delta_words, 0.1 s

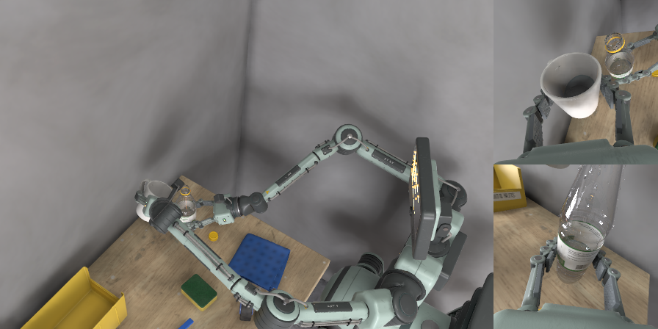R -108 1334 945, -94 34 -2, -2 0 100, 60. L -184 1183 891, -26 66 71, 92 40 -4, 77. Camera 1402, 5 75 66, 100 -7 0

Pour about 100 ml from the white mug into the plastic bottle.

R down 1 tipaway 0 close 4 L left 9 down 10 near 17 tipaway 5 ccw 5 tipright 6 close 9
